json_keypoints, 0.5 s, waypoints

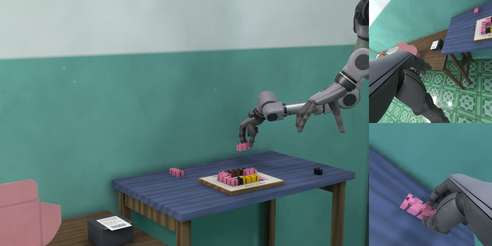R 451 -497 96, 0 0 -100, 49 -87 0, 19, tips 14 29 124, 22 62 125, 5 63 125, -11 40 58, -27 38 54. L 393 287 310, 2 2 -100, -95 32 -1, 96, tips 15 12 123, 26 -105 124, 5 -106 125, -16 -106 122, -40 -102 103. Base. Camera 919 1836 611, -8 -98 -18, -100 8 -1
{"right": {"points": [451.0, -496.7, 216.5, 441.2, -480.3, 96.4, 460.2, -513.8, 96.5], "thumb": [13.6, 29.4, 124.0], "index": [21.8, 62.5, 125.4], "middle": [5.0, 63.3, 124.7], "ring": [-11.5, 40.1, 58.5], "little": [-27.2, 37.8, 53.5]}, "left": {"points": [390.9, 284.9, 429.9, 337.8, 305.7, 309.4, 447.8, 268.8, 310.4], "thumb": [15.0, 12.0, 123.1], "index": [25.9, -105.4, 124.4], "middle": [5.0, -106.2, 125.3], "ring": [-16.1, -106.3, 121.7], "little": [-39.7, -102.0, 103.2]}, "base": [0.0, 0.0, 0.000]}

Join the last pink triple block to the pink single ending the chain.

{"right": {"points": [455.5, -385.3, 215.8, 444.6, -381.1, 95.7, 467.1, -388.8, 95.8], "thumb": [19.6, 64.4, 109.0], "index": [19.9, 42.7, 117.5], "middle": [5.0, 47.8, 116.9], "ring": [-11.5, 41.5, 56.5], "little": [-27.3, 39.1, 51.8]}, "left": {"points": [390.9, 284.8, 430.0, 337.9, 305.6, 309.4, 447.9, 268.8, 310.6]}, "base": [0.1, 0.0, 0.000]}
